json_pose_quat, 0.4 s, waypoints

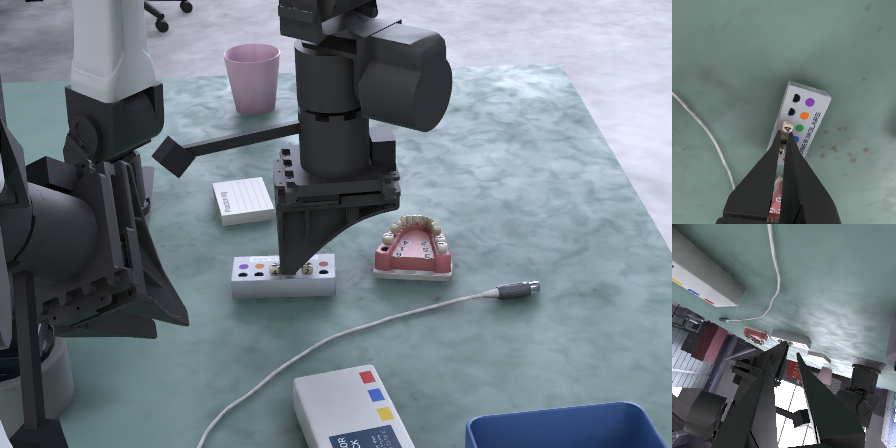R 127 -38 943, 53 60 -60, -84 28 -47, 26. L 224 119 894, 0 3 -100, 0 100 3, 8. Camera 195 -675 1359, 8 87 -48, 99 -11 -3
{"right": {"position": [0.127, -0.038, 0.943], "rotation": [0.445, -0.598, 0.665, 0.049], "gripper": 0.026}, "left": {"position": [0.224, 0.119, 0.894], "rotation": [0.001, 0.000, 1.000, 0.013], "gripper": 0.008}}

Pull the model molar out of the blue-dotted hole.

{"right": {"position": [0.126, -0.036, 0.944], "rotation": [0.445, -0.599, 0.664, 0.049]}, "left": {"position": [0.226, 0.121, 0.894], "rotation": [0.002, -0.164, 0.986, 0.014], "gripper": 0.000}}
